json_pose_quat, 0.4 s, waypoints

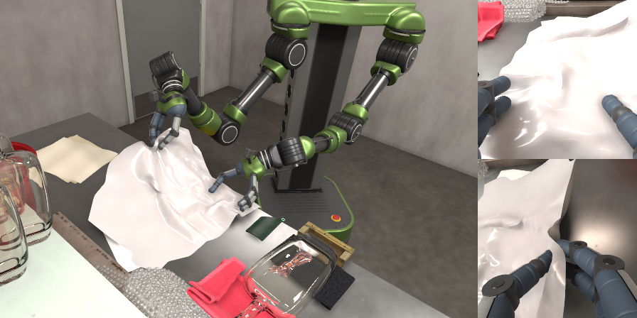R 492 -661 889, 55 -31 -78, -62 -77 -13, 0, tips 0 -7 146, 12 4 148, -12 2 146. L 594 -471 776, 65 -66 -38, -73 -67 -9, 96, tips 0 56 145, 12 -56 147, -12 -57 147. Camera 1350 -570 1403, -83 13 -55, 11 99 7
{"right": {"position": [0.492, -0.661, 0.889], "rotation": [0.050, 0.883, -0.332, 0.328], "gripper": 0.000, "thumb": [0.000, -0.007, 0.146], "index": [0.012, 0.004, 0.148], "middle": [-0.012, 0.002, 0.146]}, "left": {"position": [0.594, -0.471, 0.776], "rotation": [0.188, 0.751, -0.357, 0.523], "gripper": 0.096, "thumb": [0.000, 0.056, 0.145], "index": [0.012, -0.056, 0.147], "middle": [-0.012, -0.057, 0.147]}}

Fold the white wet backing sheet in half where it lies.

{"right": {"position": [0.513, -0.636, 0.910], "rotation": [0.118, 0.875, -0.310, 0.352], "thumb": [0.000, 0.008, 0.139], "index": [0.012, -0.010, 0.141], "middle": [-0.012, -0.006, 0.142]}, "left": {"position": [0.589, -0.470, 0.774], "rotation": [0.184, 0.751, -0.358, 0.523], "gripper": 0.097, "thumb": [0.000, 0.058, 0.146], "middle": [-0.012, -0.056, 0.147]}}
